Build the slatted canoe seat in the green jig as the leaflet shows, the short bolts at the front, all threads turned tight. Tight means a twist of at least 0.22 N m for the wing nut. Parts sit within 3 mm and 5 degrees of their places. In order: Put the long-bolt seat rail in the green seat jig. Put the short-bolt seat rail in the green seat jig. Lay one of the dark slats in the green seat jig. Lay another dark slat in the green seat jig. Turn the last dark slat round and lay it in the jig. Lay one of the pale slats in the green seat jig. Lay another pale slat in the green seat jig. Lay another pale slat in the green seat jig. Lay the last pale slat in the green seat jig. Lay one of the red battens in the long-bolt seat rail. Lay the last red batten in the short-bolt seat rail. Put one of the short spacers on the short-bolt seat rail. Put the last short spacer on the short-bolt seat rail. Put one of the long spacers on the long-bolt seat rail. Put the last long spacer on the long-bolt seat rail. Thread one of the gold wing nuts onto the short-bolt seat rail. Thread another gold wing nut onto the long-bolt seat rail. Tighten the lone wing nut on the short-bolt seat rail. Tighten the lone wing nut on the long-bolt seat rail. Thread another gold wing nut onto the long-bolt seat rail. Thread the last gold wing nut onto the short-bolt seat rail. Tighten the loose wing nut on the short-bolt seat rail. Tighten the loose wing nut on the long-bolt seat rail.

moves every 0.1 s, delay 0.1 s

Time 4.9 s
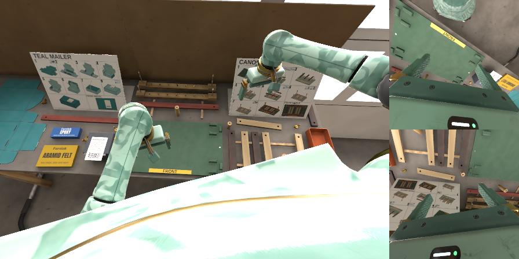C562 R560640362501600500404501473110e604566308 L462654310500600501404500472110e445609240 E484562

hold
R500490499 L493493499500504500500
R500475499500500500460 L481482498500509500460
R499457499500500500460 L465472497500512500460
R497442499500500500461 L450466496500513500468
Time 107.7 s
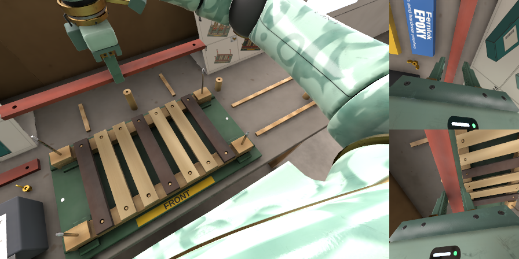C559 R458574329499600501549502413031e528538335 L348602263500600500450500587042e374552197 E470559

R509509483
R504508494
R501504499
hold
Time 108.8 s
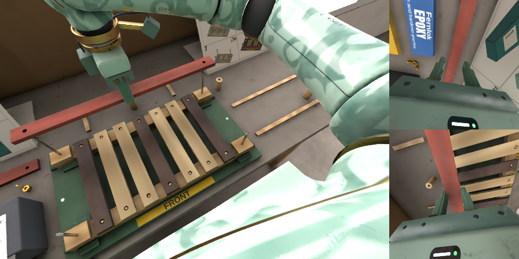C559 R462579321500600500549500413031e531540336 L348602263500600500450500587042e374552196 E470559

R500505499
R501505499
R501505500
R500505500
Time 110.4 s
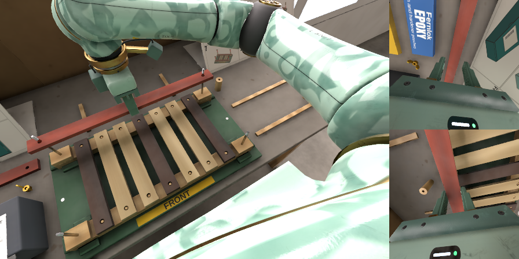C559 R462591321500600500549500413031e532550335 L348602263500600500450500587042e374552197 E470559

R500527499
R500526499
R501518500
R501509500
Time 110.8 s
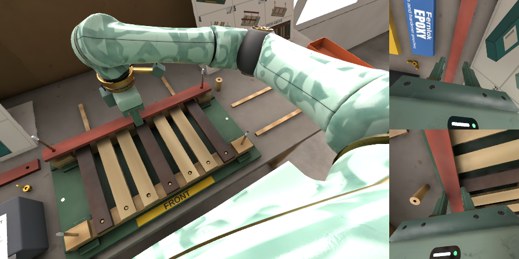C559 R462603321500600500549500413031e532560332 L348602264500600500450500587042e374552197 E470559

hold
hold
hold
hold
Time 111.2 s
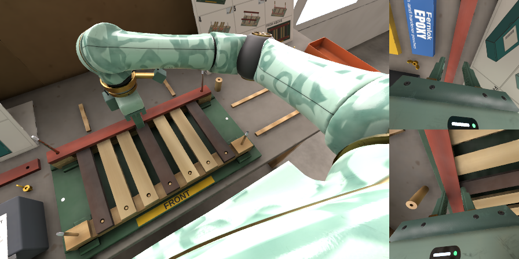C559 R462605321500600500549500413031e533561332 L348603264500600500450500587042e374552197 E470559

E502500
E517498
E545495
E580490
E611486
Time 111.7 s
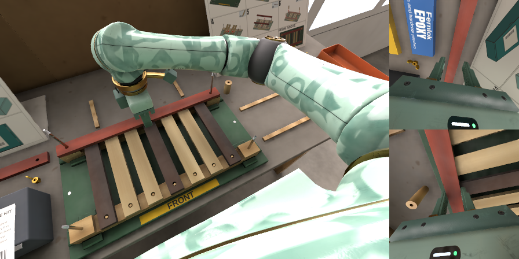C558 R471605324500600500541500409031e542561328 L352603278500600500459500591042e371552209 E476558

E632483
E639482
E630483
E608486
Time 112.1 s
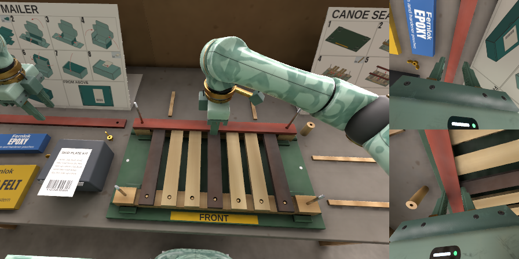C554 R522607326500600500488500401031e585562293 L396604347500600500511500599042e377553278 E506554

E573491
hold
hold
hold
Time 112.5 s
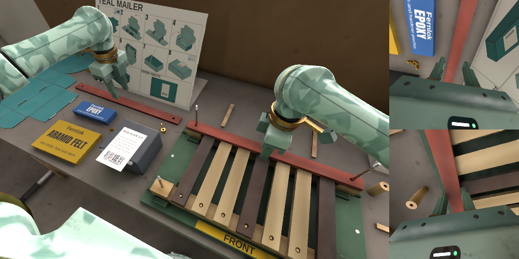C552 R550607314500600500458500409031e600563263 L437605373500600500541500591042e398554313 E524552

hold
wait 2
R500501500500500500512 L500502500
L499512501
L499523502
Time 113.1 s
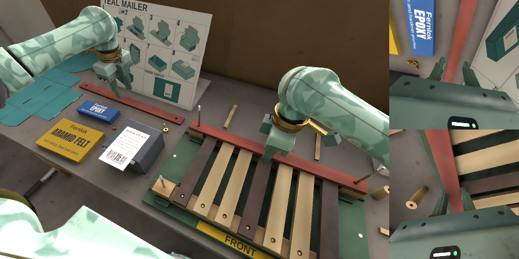C552 R551607314500600500457500410031e600563262 L438605374500600500542500591042e398554314 E525552

R500500500 L499528502
R500497499 L499525501
R501484497 L499514500
R504470492 L500504499500500499460
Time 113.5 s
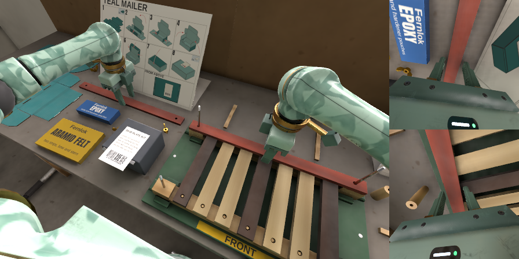C552 R551607314500600500457500410043e600563262 L438615375500600500542500591042e400558314 E525552

R511464475 L500499499500500499460
R517468458500500500492e533477478 L500499499500500500460
R518483458 L500499500501500501490
R513497469 L500500500501500500490
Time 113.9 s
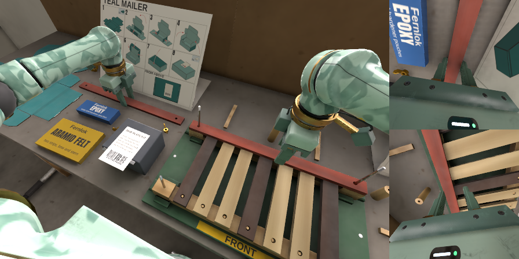C552 R555594304500600501457501410039e609553258 L438616375500600500542500591031e400559314 E525552

R506503483 L499500500500500500490
R502501493
hold
hold
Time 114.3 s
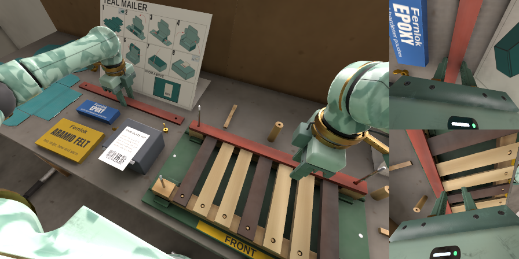C552 R558594296500600500457500410035e614552252 L438616375500600500542500591031e400559314 E525552

R500500500
hold
hold
L499486495500499500500
L497471489500497500500
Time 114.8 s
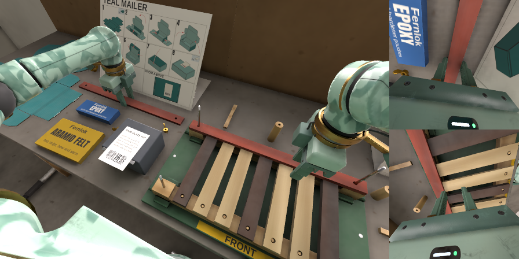C552 R558594296500600500457500410035e614552252 L438616374500600500542500591031e400559314 E525552

L493458475501493500500
L490454462500491500500
L487453453499491500500
L487455449499492500500
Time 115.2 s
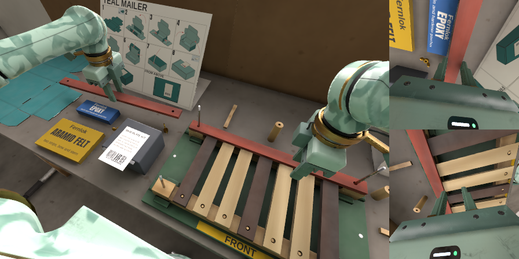C552 R558594296500600500457500410035e614552253 L435599363500600501533499594031e390550308 E525552

L487458448499491500500
L487461450499491500500
L489469459499492500500
L492477471499494500500
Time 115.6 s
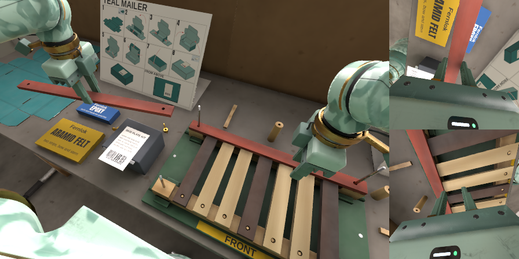C552 R558594296500600500457500410035e614552253 L430583342500600502521499598031e378537295 E525552

L496488485
hold
L500499499499500500500
hold
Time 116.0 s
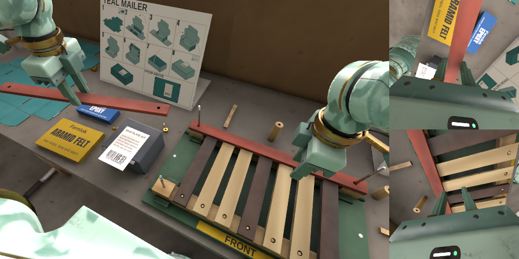C552 R558594296500600500457500410035e614552252 L428578337500600500517500599031e375532289 E525552

hold
hold
B499496499
B497490496
B495482492
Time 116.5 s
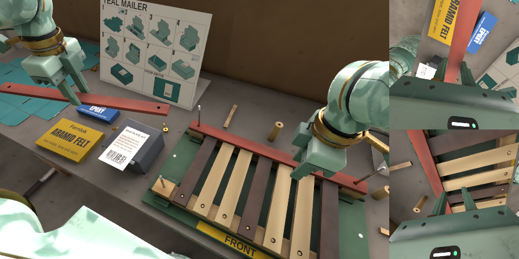C552 R558593296500600500457500410035e615552252 L428578337500600500517500599031e376532289 E525552

B492475489
B490468487
B488462484
B487457482
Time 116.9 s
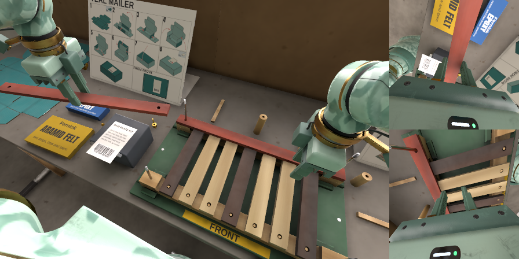C552 R558594296500600500457500410035e615552252 L428578337500600500517500599031e375532289 E525552

B485452480
B483448478
B482445476
B482443476
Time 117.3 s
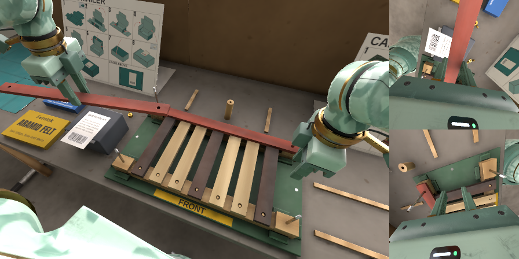C552 R558594296500600500457500410035e617552249 L428578337500600500517500599031e378532288 E525552

B482442476
B481442476
B481443476
B482445476
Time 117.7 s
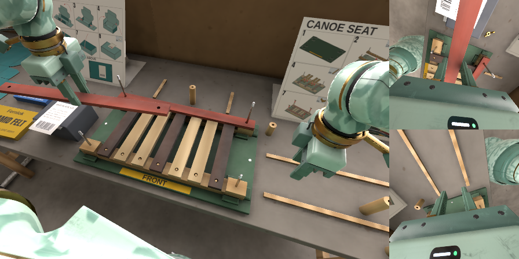C552 R558594296500600500457500410035e614552252 L428578337500600500517500599031e375532289 E525552

B484448477
B485451479
B486456482
B488462484
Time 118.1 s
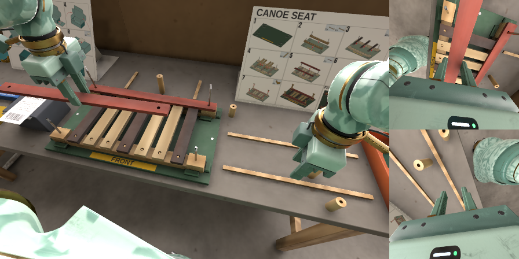C552 R558594296500600500457500410035e614552252 L428578337500600500517500599031e375532289 E525552

B490468487
B492474489
B494481492
B497489495
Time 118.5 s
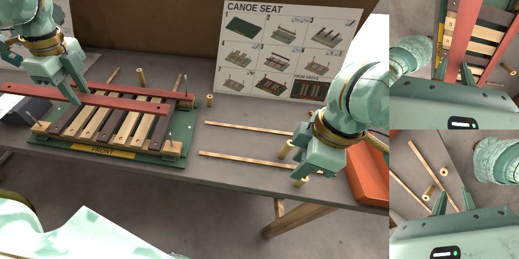C552 R558594296500600500457500410035e614552253 L428578337500600500517500599031e375532289 E525552

hold
hold
hold
hold
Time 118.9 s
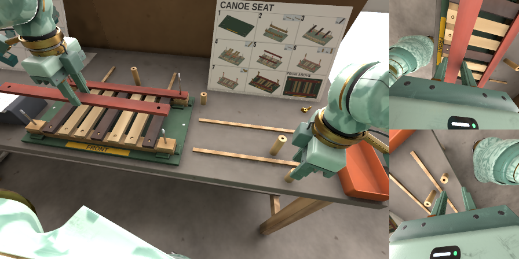C552 R558594296500600500457500410035e614552252 L428578337500600500517500599031e375532289 E525552

hold
hold
hold
R510506503 L502506491
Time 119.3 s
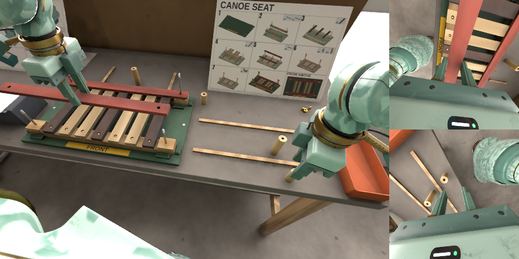C552 R558594296500600500457500410035e614552252 L428578337500600500517500599031e375532289 E525552

R519513505 L504512484500499500500
R522515506 L504516484
R519513505 L503516489
R511508503 L501513495
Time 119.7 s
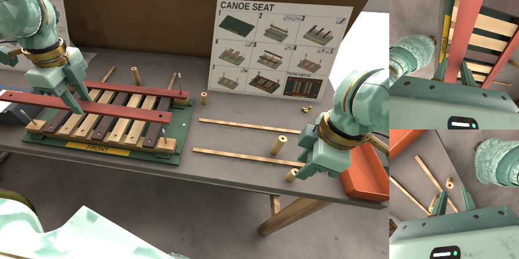C552 R564598298500600500457500410035e616556249 L430583332500600500516500599031e374531287 E525552

L500508498
L500504499
hold
R500499500
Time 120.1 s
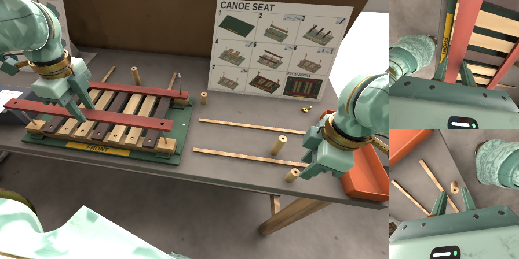C552 R567600299500600500457500410035e617558247 L430587331500600500516500599031e374531286 E525552

hold
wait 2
L500500499
L499502498500500499500
L499504497
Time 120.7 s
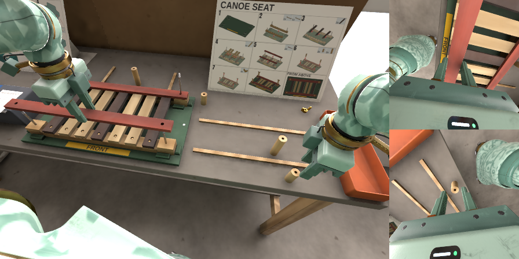C552 R567600299500600500457500410035e617557248 L430587331500600500516500599031e374531286 E525552

L499504497501500499500
L500505498
L500505499
L500505500
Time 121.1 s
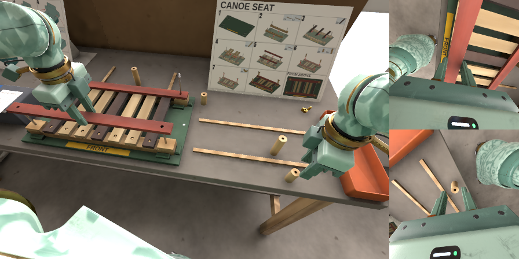C552 R567600299500600500457500410035e617557248 L430590330501600501516499599031e373530284 E525552

L500505500
L500505499
L500505499
L500505499
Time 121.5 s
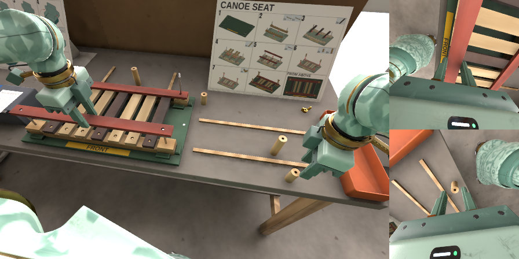C552 R567600299500600500457500410035e617557248 L430592330501600501516499599031e373530285 E525552

L500505499
L500505500
hold
hold
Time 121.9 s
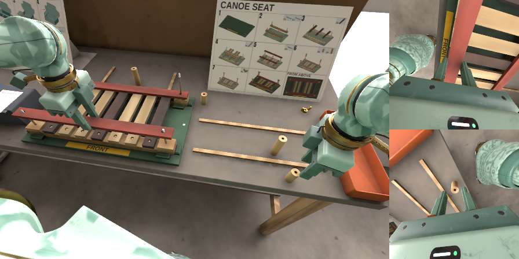C552 R567600299500600500457500410035e617557248 L430594330501600501516499599031e374530285 E525552

hold
L499509499
L500519499
L500524499
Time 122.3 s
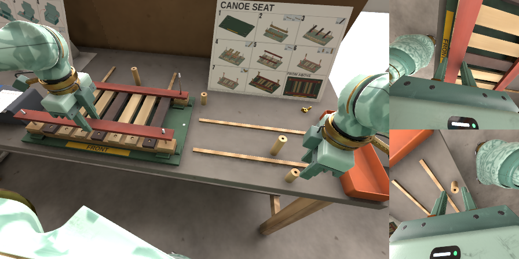C552 R567600299500600500457500410035e617557248 L430597330501600501516499599031e374531285 E525552

L500522499
L500515499
L500508500
hold
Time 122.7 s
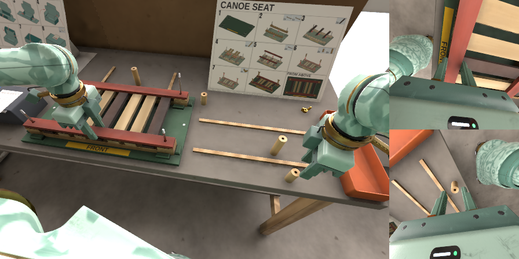C552 R567600299500600500457500410035e617557248 L430605330501600501516499599031e374532287 E525552

hold
hold
R497513501 L500500500500500500512
R494526502
R494531502 L500499500
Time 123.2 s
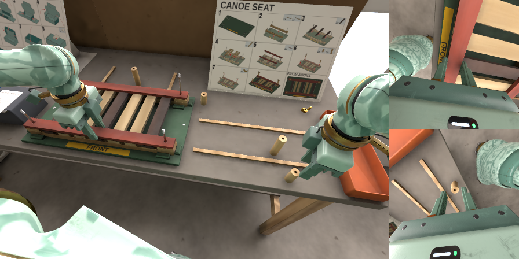C552 R567602299500600500457500410035e616559248 L430605330501600501516499599032e374533287 E525552

R497527501e492523496 L500496499
R499516500 L500488499
R500505499500500500465 L500479499
R500500500 L500467500
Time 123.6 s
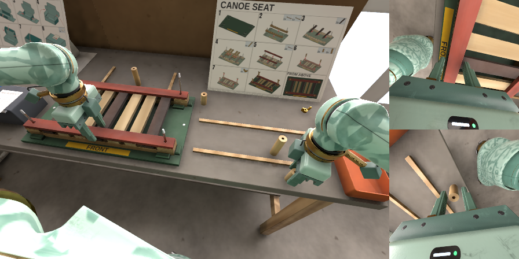C552 R565613300500600500457500410035e613567246 L430604330501600501516499599043e374532286 E525552

L500463500500500500492
L500479500
L499499500499500501500
L499507500
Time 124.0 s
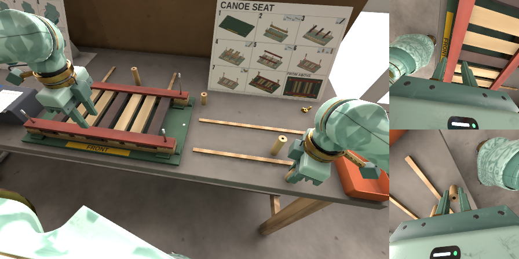C552 R565613300500600500457500410020e613567247 L430592330501600501516498599035e373530285 E525552

hold
L500500499
hold
hold
